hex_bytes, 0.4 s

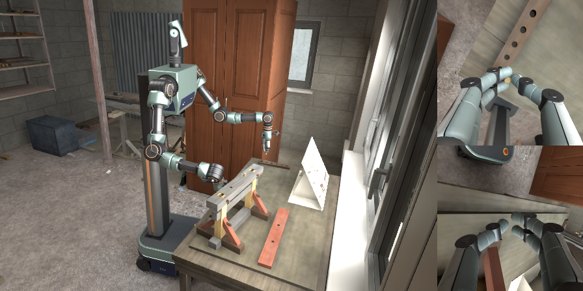R 35 826 1291, 14 79 60, 6 -61 79, 3, tips 0 -11 146, 12 10 147, -12 9 147. L 347 789 1748, 4 100 -2, 13 -2 -99, 0, tips 0 9 146, 12 -5 147, -12 -9 147. Base. Camera 915, 1 40 92, 100 -3 0

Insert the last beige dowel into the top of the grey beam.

800800800800800800F9A8008008008008008008008008009E49E443377E90A87EFFF800800800800800800800800800800800800
